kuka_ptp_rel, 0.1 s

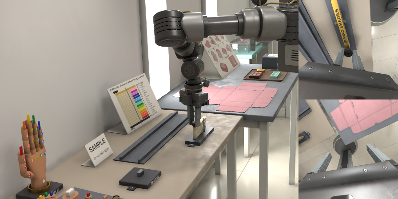R joints 139 17 -124 139 -45 20 -155, 356 -151 296, 0 0 -100, 0 -100 0, 110. L joints 95 48 -120 126 -66 -12 -120, 393 319 81, 0 0 -100, -97 24 0, 25. Torso joints 769. Camera -532 1737 665, 60 -75 -28, -79 -61 -6

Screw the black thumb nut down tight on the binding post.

R: PTP_REL {A1 -0.10, A2 -0.02, A3 -0.03, A4 -0.04, A5 -0.02, A6 -0.07, A7 -0.04}
L: PTP_REL {A1 0.10, A2 0.29, A3 -0.29, A4 -0.15, A5 0.61, A6 0.10, A7 -13.52}
L: GRIP(18.9)
